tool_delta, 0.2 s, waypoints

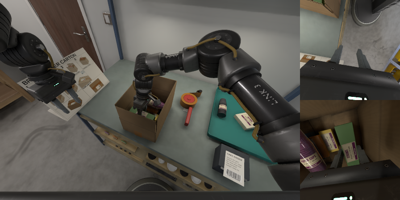R -43 529 353, -8 98 -18, -42 -20 -88, 41. L -298 345 270, 9 99 -5, -42 -1 -91, 44. Base. Head 0 49. Camera 1491, 0 76 65, 100 0 0

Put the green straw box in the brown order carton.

R501486569500499500489 L500501500500500500500 B500500501 E499497
